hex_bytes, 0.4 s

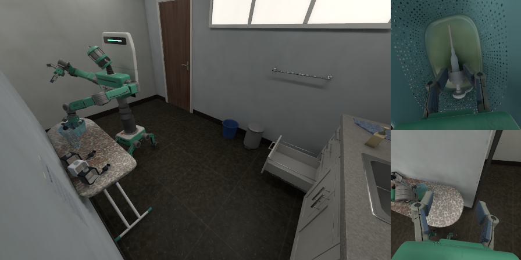R -1379 424 1403, -21 61 -77, -82 31 47, 86. L -1122 796 1120, 2 97 -24, -100 0 -6, 32. Base. Camera 1560, 1 57 82, 100 -2 0

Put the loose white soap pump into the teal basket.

7E87E882D80C8067DA4307F78028128027E0800C61800800800
